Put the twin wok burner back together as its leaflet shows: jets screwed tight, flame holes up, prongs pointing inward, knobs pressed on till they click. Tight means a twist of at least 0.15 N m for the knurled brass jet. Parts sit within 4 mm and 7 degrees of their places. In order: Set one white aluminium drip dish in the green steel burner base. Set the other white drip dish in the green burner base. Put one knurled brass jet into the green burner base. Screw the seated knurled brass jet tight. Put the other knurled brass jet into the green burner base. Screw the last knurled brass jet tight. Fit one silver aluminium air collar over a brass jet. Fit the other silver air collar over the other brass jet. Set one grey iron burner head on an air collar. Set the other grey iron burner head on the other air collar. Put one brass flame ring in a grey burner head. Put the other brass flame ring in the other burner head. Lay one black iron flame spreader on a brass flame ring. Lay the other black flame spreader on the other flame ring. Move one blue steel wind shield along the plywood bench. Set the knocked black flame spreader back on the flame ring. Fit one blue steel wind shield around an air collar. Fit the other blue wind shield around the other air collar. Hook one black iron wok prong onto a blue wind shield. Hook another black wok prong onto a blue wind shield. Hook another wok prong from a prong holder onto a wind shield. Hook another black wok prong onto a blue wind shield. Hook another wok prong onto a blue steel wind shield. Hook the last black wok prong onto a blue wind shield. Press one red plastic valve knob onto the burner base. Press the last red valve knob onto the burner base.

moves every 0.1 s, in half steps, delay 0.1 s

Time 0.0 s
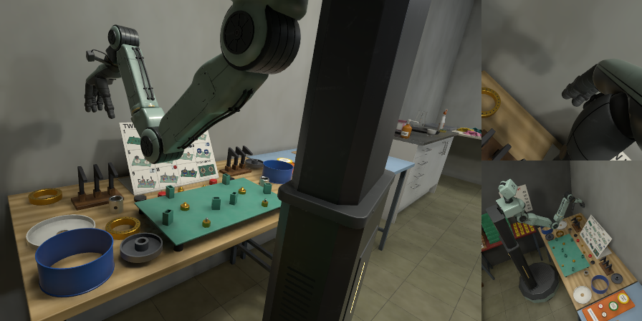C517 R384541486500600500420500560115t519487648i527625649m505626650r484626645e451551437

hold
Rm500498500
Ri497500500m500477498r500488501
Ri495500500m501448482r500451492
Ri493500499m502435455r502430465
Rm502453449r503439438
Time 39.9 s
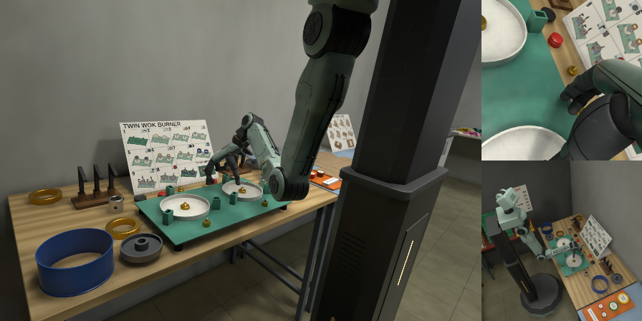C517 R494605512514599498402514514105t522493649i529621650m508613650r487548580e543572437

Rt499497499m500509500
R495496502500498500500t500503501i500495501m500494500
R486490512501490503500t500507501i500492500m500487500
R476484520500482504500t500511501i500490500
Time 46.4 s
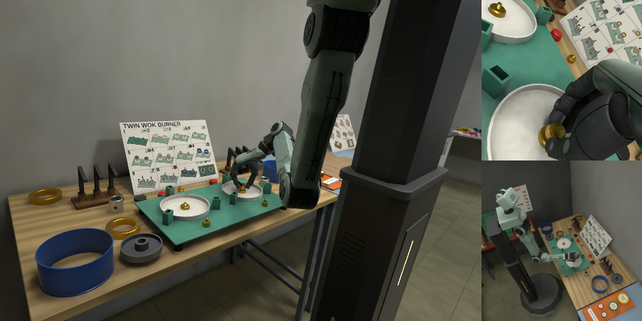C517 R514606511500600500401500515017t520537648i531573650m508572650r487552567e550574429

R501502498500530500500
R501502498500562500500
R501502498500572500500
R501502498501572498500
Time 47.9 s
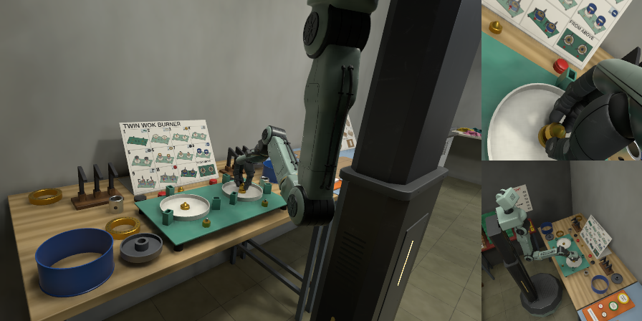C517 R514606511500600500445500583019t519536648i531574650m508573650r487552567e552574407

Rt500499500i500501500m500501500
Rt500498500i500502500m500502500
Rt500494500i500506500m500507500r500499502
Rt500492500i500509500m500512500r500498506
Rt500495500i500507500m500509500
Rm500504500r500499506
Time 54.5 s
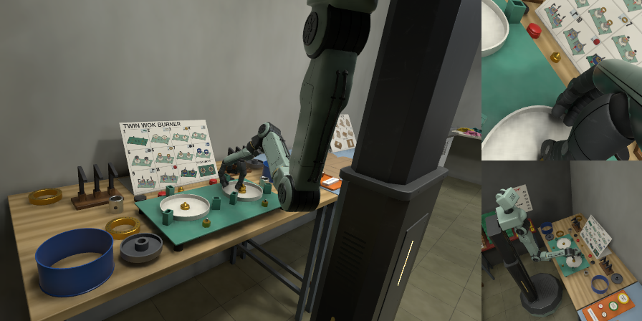C517 R503607513500600499406501535032t524532648i531584650m508583650r487548579e549574426

R527500518500492500500t494497500
R532502503500492500500t495494501
R531502489500492500500t497492501
R526502476500494500500t500490502
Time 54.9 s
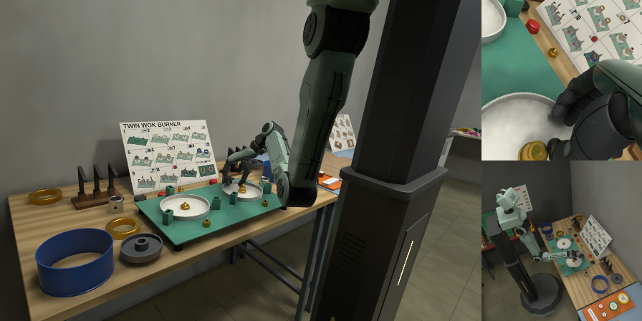C517 R507607517500600499404500530028t516536647i531584650m508583650r487548579e549573431

R514500467500494500500t502490502
R501502463500494500500t506492502
R485500465500492500500t508497501
R474500475498492499500t509502500
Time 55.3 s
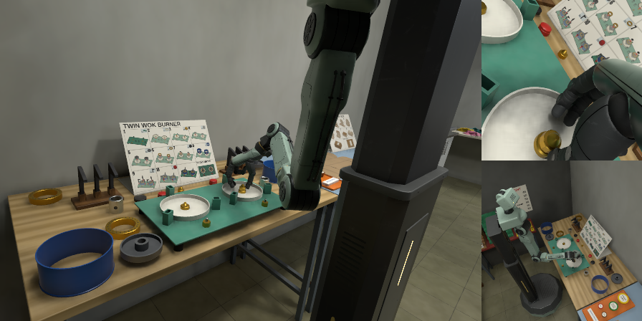C517 R511607511500600500403500525042t512523649i531584650m508583650r487548579e550574426

R467500490498494499500t507506499
R467500505500494500500t505509499
R472500519500492500500t501509499
R484500528500492500500t498509499
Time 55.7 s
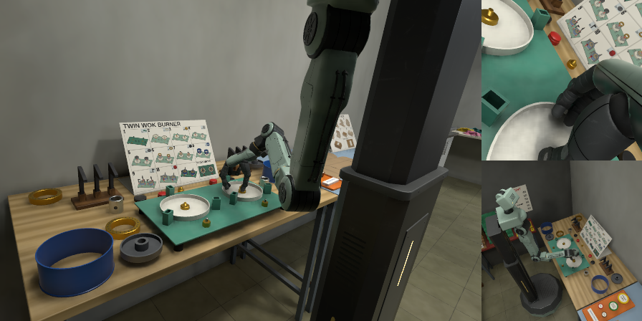C517 R504607508500600500402501520043t524522649i531584650m508583650r487548579e549574426

R496500533501494503500t495507499
R513500532501494503500t493503499
R525500524500492500500t493499500i499500500
R531500509500492500500t494495501
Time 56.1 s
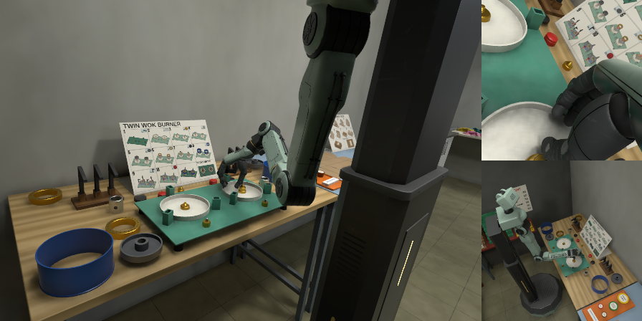C517 R503607514500600500401500515029t524535647i531584650m508583650r487548579e548573433

R533500495500494500500t495492502
R530502480501494498500t498489502
R520502469501492498500t501489502
R510502463498494499500t505484503
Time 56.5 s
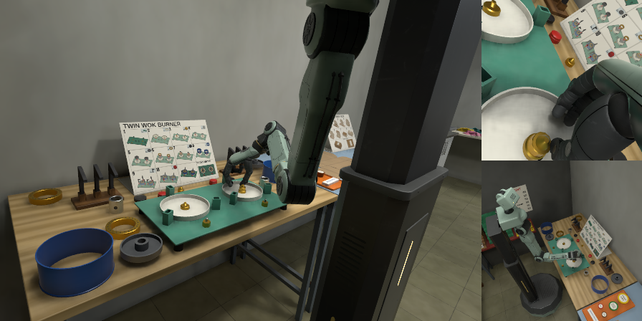C517 R509607514500600500400500509025t513539646i530584650m508583650r487548579e549573434

R498502460498494499500t510482504
R485508463496494498500t514484504
R474514474496494500500t518488503
R466512492497494501500t519501501
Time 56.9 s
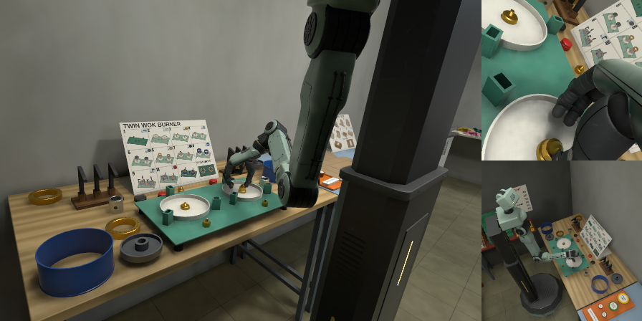C517 R509606508501600501400501504046t509519648i530584650m508583650r487548579e549573430

R466508509497494501500t512509500
R477500523499494502500t504511500
R494498530501494503500t500510500
R508498532501494503500t493508499
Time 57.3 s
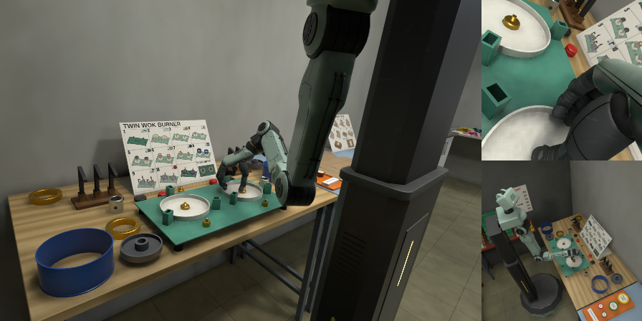C517 R502608509501600499400501499043t533521649i530583650m508583650r487548579e548573433

R520500530502492501500t488506499
R527502523500492500500t485501500
R533502514502492501500t481494502
R534500502503490499500t478488503
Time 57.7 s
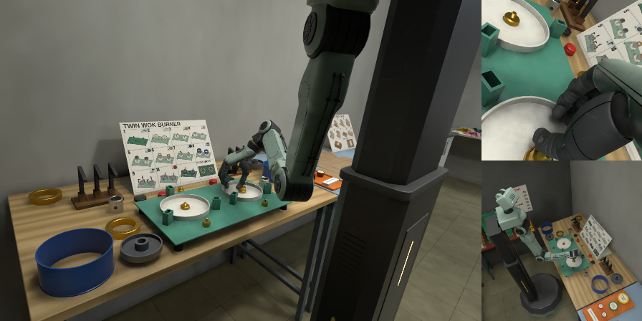C517 R505607512500600498400500494025t539540646i530584650m508583650r487548579e547572438

R533500490503490499500t475480504
R533500495t474472505
R539500506t474466505
R538500514t475458506
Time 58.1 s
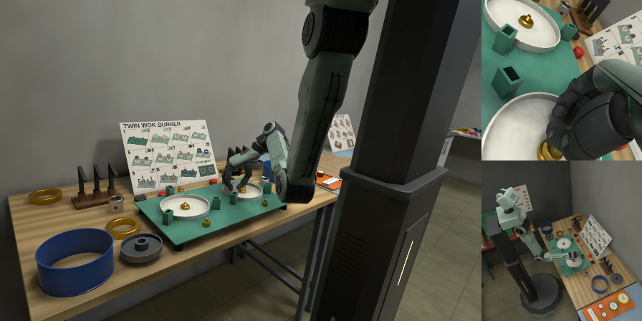C517 R509608509499600499401499489011t528554642i530584650m508583650r487548579e548573435

Rt475449506
R526496520t475441506
Rt475436505
Rt480450508
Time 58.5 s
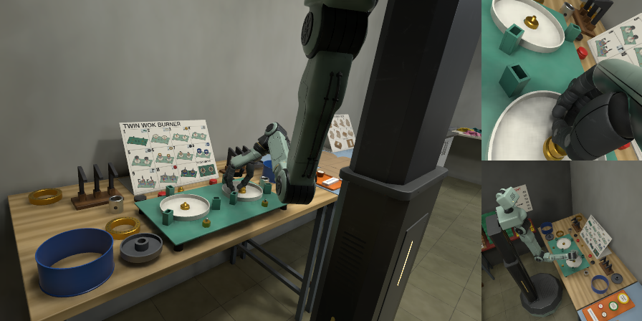C517 R511608508499600499401499488006t524559640i530584650m508583650r487548579e549573435

Rt492473509i500497500m500496500
Rt495478508i500496500m500495500
R526496520t494479508i500496500m500495500
Rt492479509i500496500m500495500
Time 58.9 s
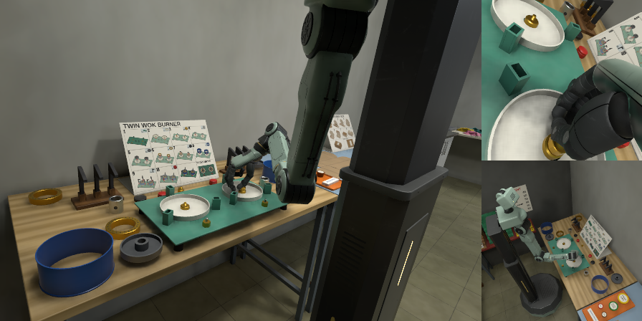C517 R511608509500600499401500488000t527563639i530581650m508580650r487548579e549573435

Rt491478510i500496500m500495500
R515494511t491478510i500495500m500495500
Rt491479510i500495500m500495500
R513496510t491480510i500494500m500495500
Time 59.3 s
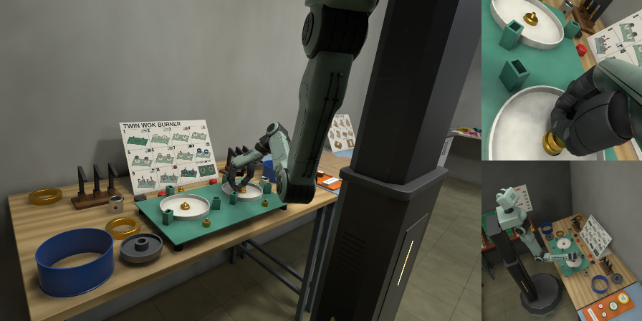C517 R512609509500600499401500489000t529566639i531578650m508574650r487548579e549573436

Rt490481509i500493499m500495500
Rt490482509i500491499m500495500
Rt490483508i499490499m500498500
R513498510i499490499m500500499
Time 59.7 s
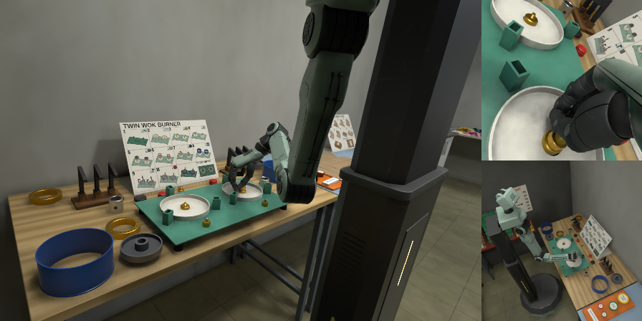C517 R512608509500600499401500489000t529567641i532577651m508569650r487548579e549573436

Rt490484507i499487498
Ri499485497
Rt491483506i498485497m500499500
R513500510t492498500i495480494m499491497r500500498
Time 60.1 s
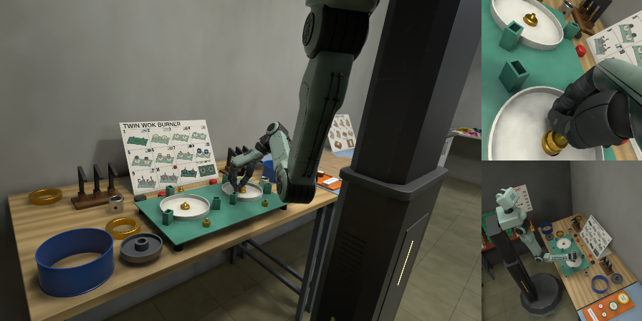C517 R512608509500600499401500488000t529567643i534577653m508570650r487548579e549573436

Rt495513492i493472490m499483492r500500496
Rt496522486i492467486m498480489
R513498510501528498500r500500496
R513498510501566498500i492469487r500500497
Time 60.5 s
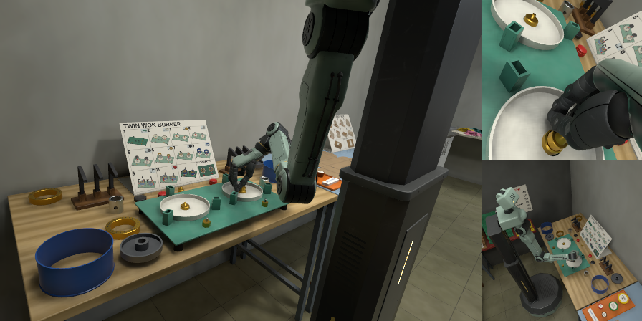C517 R512608509500600499400500491000t529568642i535574652m504565648r487548576e549573436

R514498508503586499500m505486493r500500497
R514498508503588499500i489471488m505485492r500501497
R513498506501582498500r500501497
R513500499501574498500t492522486i485473489m497481489r500501497
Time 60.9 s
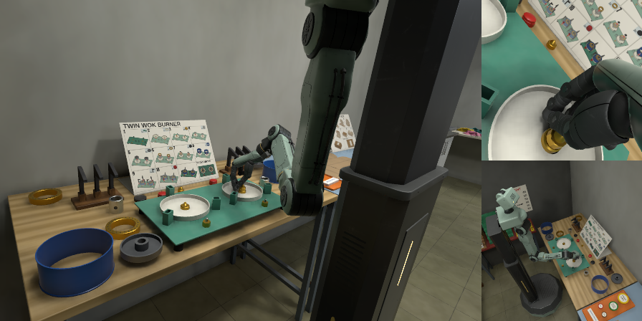C517 R512608511500600499413500549000t534567642i542572651m511568649r487549572e550574420

R513500495500568500500t498519488m495481490r500501497
R512500492503546499500t499518489i489482492
R510500491503520499500i489481492r500501498
Rr500502499
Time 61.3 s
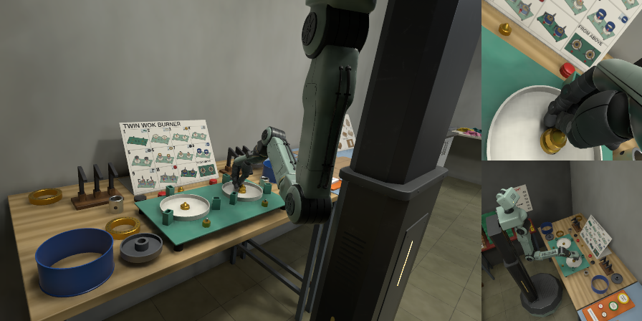C517 R512608511499600500439499580000t525572640i536565650m512568650r487550568e552574409

Ri491478490
Ri493476489
R503500497
R496496505t500510493i494481493m496484493r499501497
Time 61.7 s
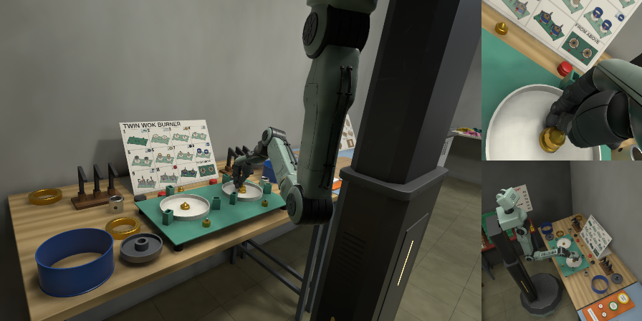C517 R513608512499600501440499580000t522572640i533568651m510567649r487552568e552574409

R495484507498500499500t499504496i497484495m497489496
R498472504t499497499i499488497m499494498
R501470498t499492502i499496500m501500501r500501497
R504474491t498486504i499501501m501504502
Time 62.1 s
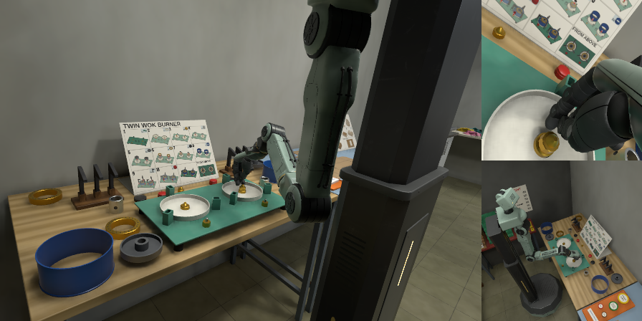C517 R512604512500600500440500580000t520568640i533563650m506562648r486552565e552574411

R506482492t497485505i499502501m501505503r500500501
R504492495t496486504i500501500r500499505
Rm500505502r500498506
Rt496487504r500498506
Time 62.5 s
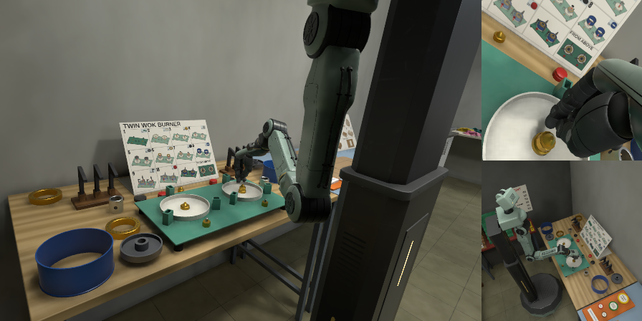C517 R513600511500600500440500580000t520564640i533564651m506562649r486552567e552574411

Ri502502500m499506502
Rt495484504i502505501m499508503r500499503
R502500501t495473505i502514503m499516503r500499505
Rt496469503i501518503m500517502r500499507
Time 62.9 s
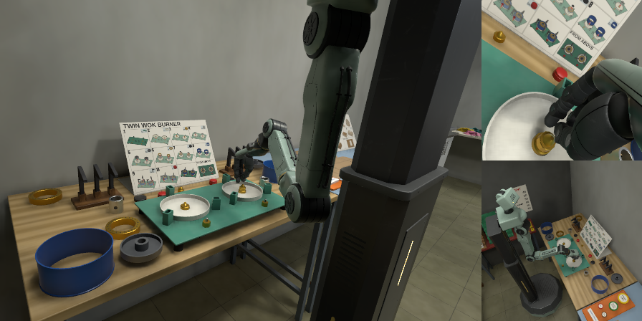C517 R513601511500600500440500580000t518553643i535567651m505567651r486549572e552574411

R500500500t499476502i498515501m501516500r500499507
Rt501486501i498511499m502510499
Rt502495501i498506498
Rt502499502i498502499
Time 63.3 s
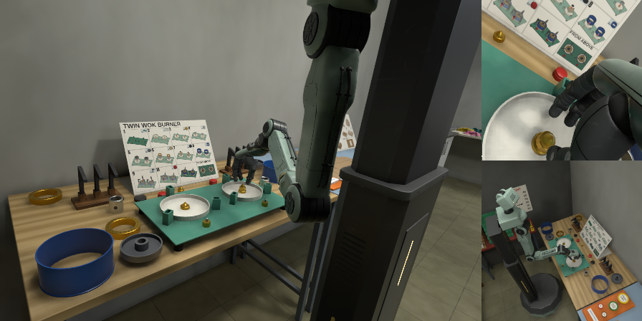C517 R513601511500600500440500580040t516526646i534585653m506585651r486548580e552574411

Rt502501502i498500499m501500500
hold
Ri499499499
hold
hold
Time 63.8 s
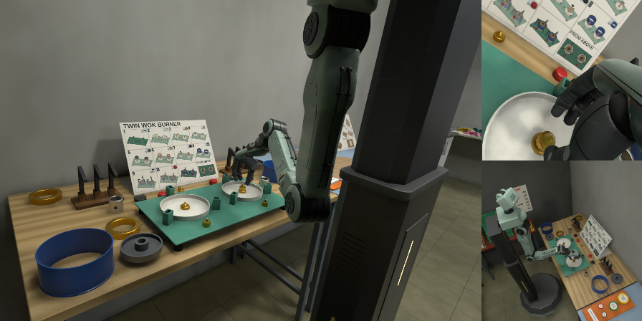C517 R513601511500600500440500580040t518527648i531585651m508586651r486548580e552574411

R503516497t501501501i499500499m500499499
R504530495501500498500
R503534497
R501530498
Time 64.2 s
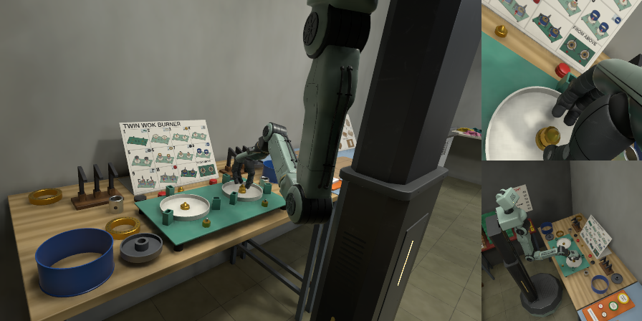C517 R514605511501600500440500580038t519527648i530585650m508585650r486548580e552574410

R500518500
R500506500
hold
hold
Rt501503500i500497500m500497500
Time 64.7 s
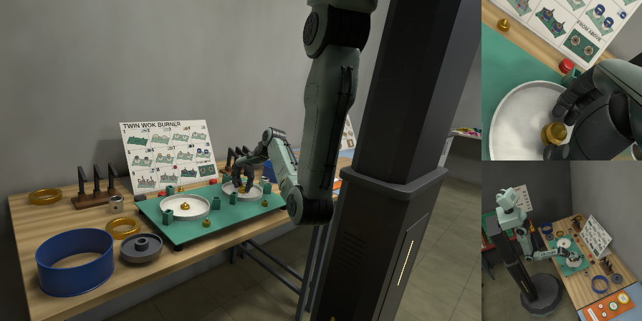C517 R514608511501600500440500580038t519528649i530585650m508584650r486548580e552574408

Rt501504500i500495500m500496500
Rt500504500m500496500
Rt500504500i500495500m501496500
Rt500504500i500495500m501496500
Ri500495500m500496500
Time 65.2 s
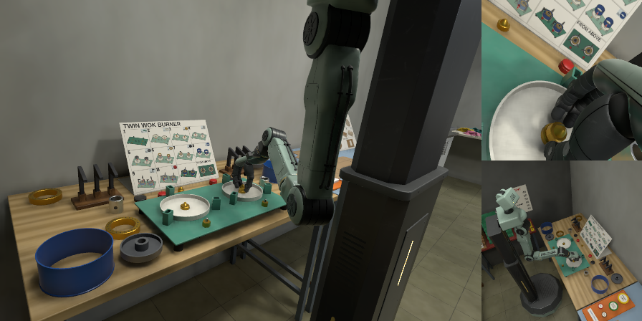C517 R514608511501600500440500580029t519532649i530580650m508580650r486548580e552574408

Rt500504500i500495500m500495500
Rt500504500i500495500m500495500
Rt500499500i500499500m500495500
Rm500495500
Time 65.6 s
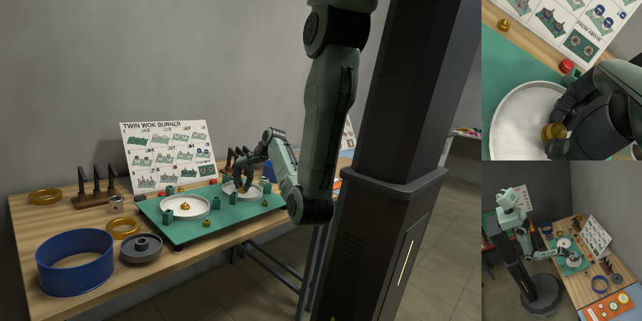C517 R514608511501600500440500580020t520535649i531575650m508574650r486548580e552574408

Rt501516495i499491497m499494497r500500498
Rt503531489i498484494m499487493r500500496
Rt505542483i497479492m499482490
Rt504534487i497483494m499485493r500500496
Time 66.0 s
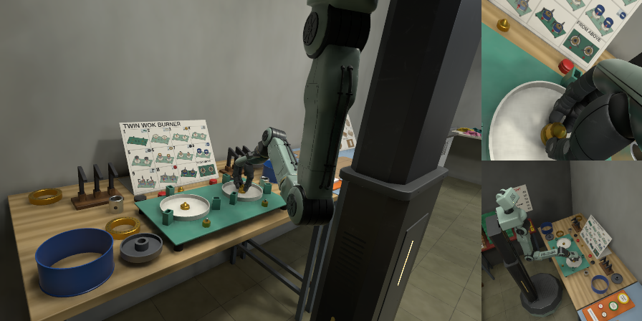C517 R514608511501600500440500580016t519537648i531572650m508572649r486548577e552574408

R500500500500514500500t503529490i497485495m499488495r500500497
R500500500500538500500r500500497
R499500502500552500500t505533487i496483494m499485493r500501497
R501500503500556500500t508539483i496481492m499482491r500501497
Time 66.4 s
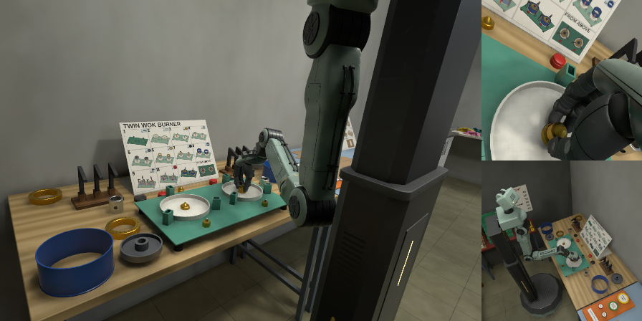C517 R514608510500600500456500590015t516538648i532572650m508572649r486548573e553574406

R502500501500556500500t511541482i496480492m499481491r500501497
R504500502500558500500t513541482r500501497
R504500502501558498500t515540482m499480490r500501497
R503500499499562497500
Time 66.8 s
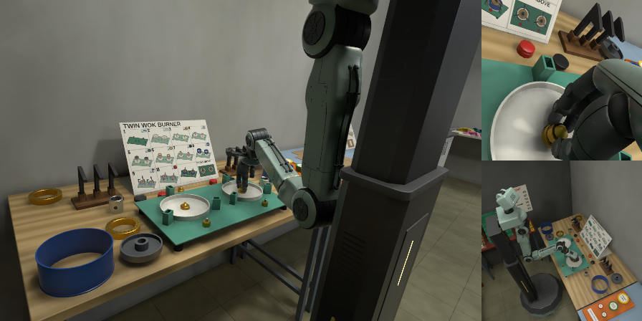C517 R514608511500600500498500600013t512539648i532570649m507572649r486550569e556574405

R500500500500564500500t517540481i495481491m500483491r500502498
R499498502500556500500
R499498502498530499500t520538483i494479491m502485493
R499498502
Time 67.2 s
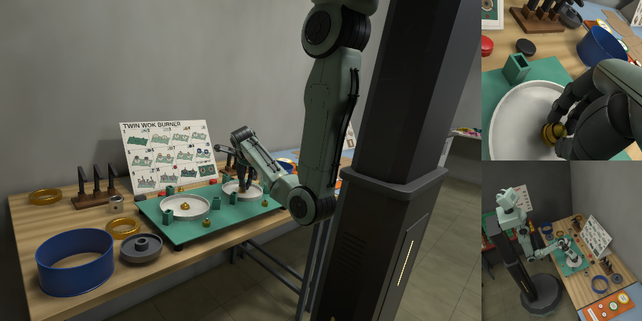C517 R514608510500600501538499592010t508541646i533570649m506569648r486552567e554574411

Rt523538482m501484492
hold
R497498501498514499500t523539482i494478490
R497500501500546500500
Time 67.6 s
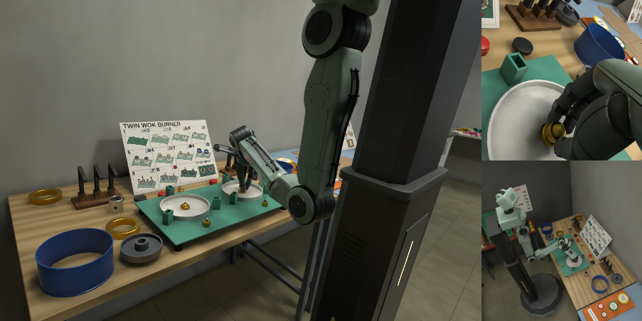C517 R514608510501600501540499592011t510541647i533571650m508570649r486552567e554574412

R497500501499566502500t525539481i493477489
R497498501497546501500
R501500503498518499500t524540481m498479490
Rt525540480i496477490m498480490
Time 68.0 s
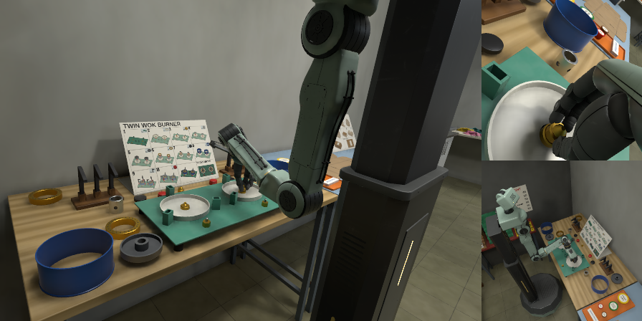C517 R514608510501600501568499573013t511539647i530571650m509572649r486552567e548574420

R497500501497502501500
Rm498483491
Rt517531489i498482493m498487494
Rt507511497i500494498m499496498
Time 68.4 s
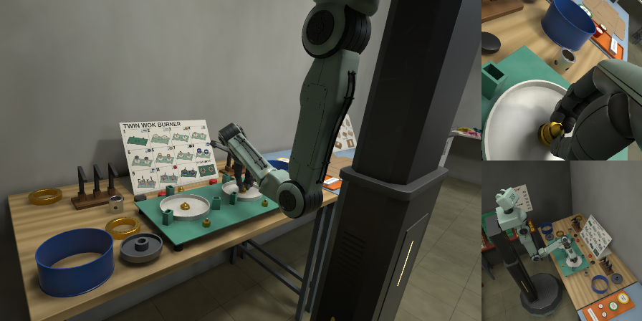C517 R515608510501600500568499573013t514539647i529573650m509570649r486552567e548574420

Rt500499500i501500500m500501500
Ri500501500
Rt501499500i499501500m500501500
R495500502m501501500
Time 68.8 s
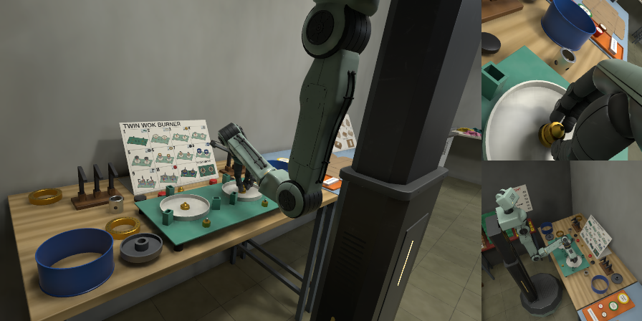C517 R514608510501600500569499573017t512537648i530574650m509572649r486552567e548574420

Rt502498500i499503500m501503500
R497500501500500500500t504494500i500507500m500507500r500498504
Rt506491501i501510500m500511500r500497507
Rt507490501m499511500r501497508
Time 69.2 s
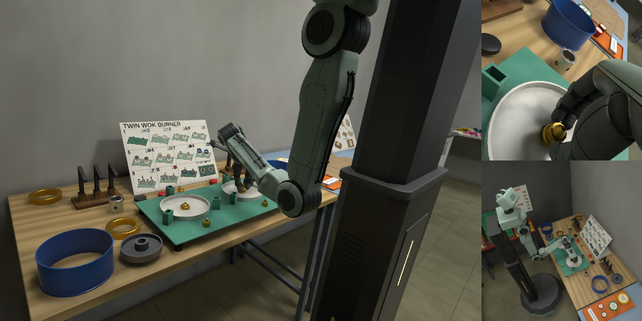C517 R514608511501600500569499572027t515533648i529579650m510578649r486551569e548574421

Rt504496501i501504500m499506501r500498507
Rm499501500r500499505
R500496500i501500500r500500504
R497472501500496500500t500501500
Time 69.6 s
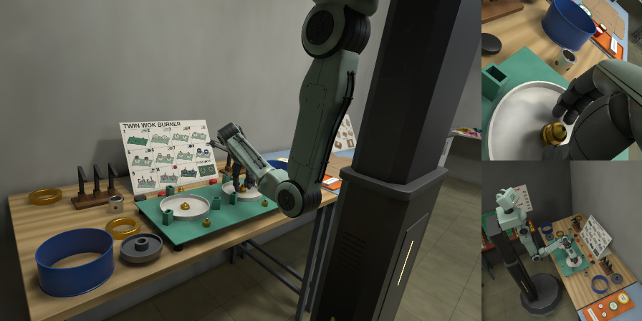C517 R514608511501600500569499572040t520526649i530585650m509585650r486548578e547574421

R491448500500490500500
R482438501498480499500
R473444501498470499500
R468458504500464500500
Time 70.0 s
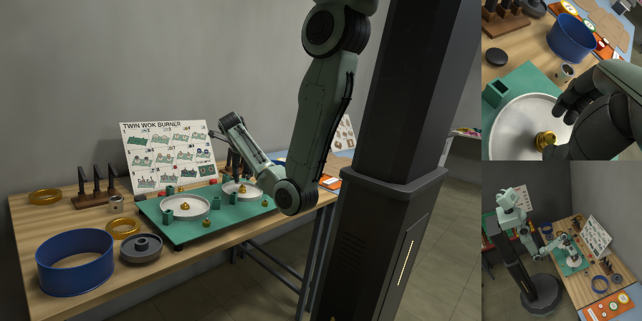C517 R511597511501600500560500580039t520527649i531585650m509585649r487548579e546574423

R467474505500464500500
R470484504499464502500
R468490504499464502500
R468494504500464500500
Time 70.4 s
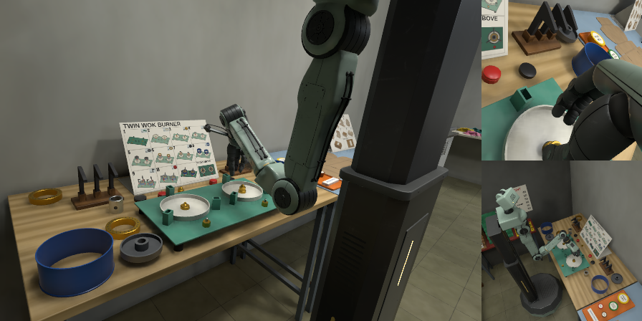C517 R504591512501600500535500594039t520527649i531585650m509585649r487548579e545574423

R468498504500464500500
R468502504499464502500
R468504504501464503500
R468504504501464503500
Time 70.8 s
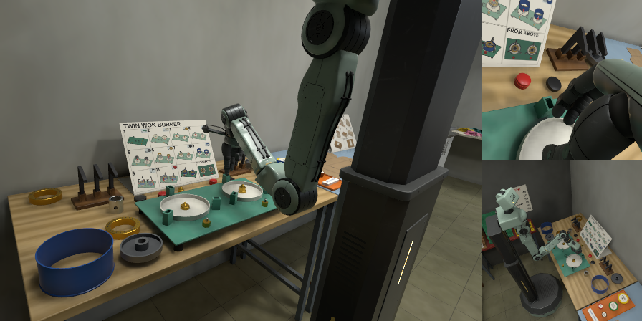C517 R496591513501600500508500600039t520527649i531585650m509585649r487548579e545574423

R468506504499464502500
R468508504500464500500
R470508504500464500500
R470508504499464502500
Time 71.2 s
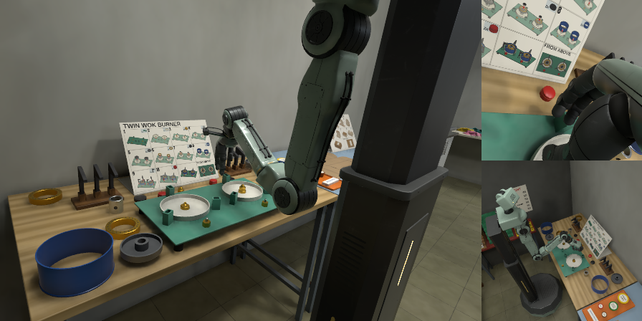C517 R489592513502600500480501598039t520527649i531585650m509585649r487548579e545574424

R468510504501464503500
R468512504501464503500
R468512504499464502500
R468514504500464500500
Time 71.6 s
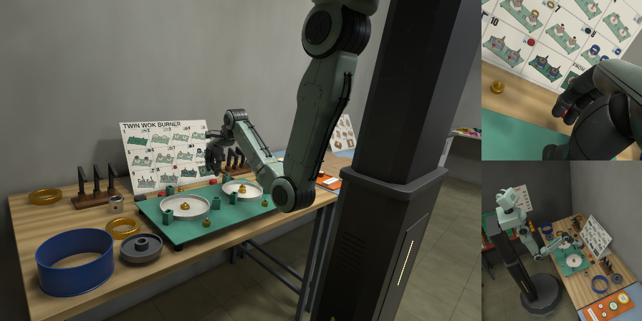C517 R482595514501600500453500588039t520527649i531585650m509585649r487548579e545574425

R468512504500464500500
R470512504499464502500
R468514504499464502500
R468512504499464502500
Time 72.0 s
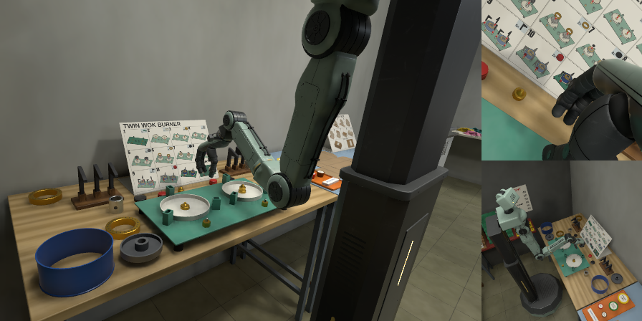C517 R475598515501600500430501571039t520527649i531585650m509585649r487548579e542573430

R468512504499464502500
R469512506499466502500
R468514504500466500500
R468512504500464500500
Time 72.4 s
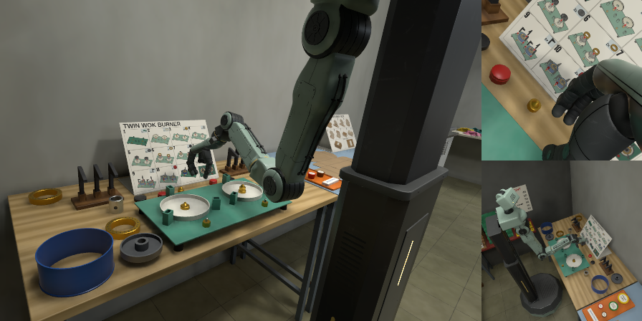C517 R468601516501600500413501550039t520527649i531585650m509585649r487548579e539572436

R468512504499464502500
R468512504499464502500
R468512504499464502500
R468512504500464500500
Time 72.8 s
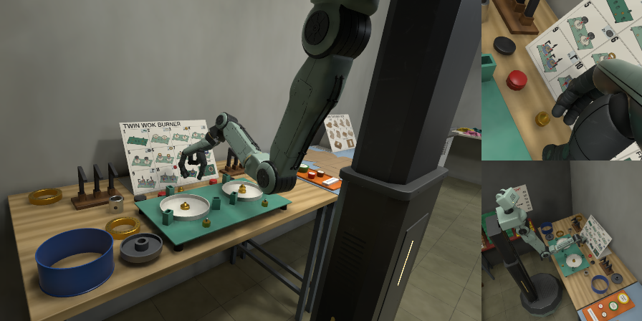C517 R460604517501600500403501523039t520527649i531585650m509585649r487548579e534570443

R470512504500464500500
R468512504499464502500
R468512504499466502500
R472510503500470500500
